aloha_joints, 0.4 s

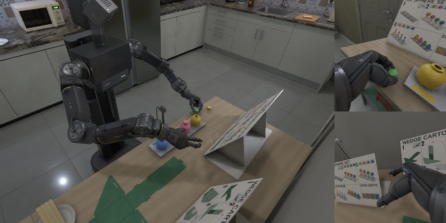R joints 58 30 -40 80 60 -49 63, 697 -99 222, 19 82 -53, 97 -23 0, 77, tips 13 -6 105, 20 82 107, 5 85 105, -8 34 55, -18 33 50. L joints 1 51 -21 119 5 -49 115, 526 264 32, 57 -53 -63, -69 -73 0, 20, tips 13 -22 104, 20 -54 105, 5 -55 105, -8 -34 53, -18 -33 48. Torso joints 712. Base. Camera 938 -578 796, -46 61 -65, 79 61 0
[0.023, 0.896, -0.370, 2.079, 0.081, -0.850, 2.012, 0.25, 0.013, -0.022, 0.104, 0.020, -0.054, 0.105, 0.005, -0.055, 0.105, -0.008, -0.034, 0.053, -0.018, -0.033, 0.048, 1.016, 0.522, -0.696, 1.402, 1.051, -0.852, 1.108, 0.96, 0.013, -0.006, 0.105, 0.020, 0.082, 0.107, 0.005, 0.085, 0.105, -0.008, 0.034, 0.055, -0.018, 0.033, 0.050, 0.712, 0.000, 0.000, 0.000]

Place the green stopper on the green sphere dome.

[0.250, 0.855, -0.476, 2.209, 0.237, -1.048, 1.885, 0.06, 0.014, -0.033, 0.101, 0.019, -0.049, 0.104, 0.005, -0.049, 0.103, -0.008, -0.034, 0.051, -0.017, -0.033, 0.046, 1.016, 0.522, -0.696, 1.401, 1.051, -0.851, 1.107, 0.96, 0.013, -0.006, 0.105, 0.020, 0.085, 0.106, 0.005, 0.085, 0.105, -0.008, 0.034, 0.055, -0.018, 0.033, 0.050, 0.712, 0.000, 0.000, 0.000]
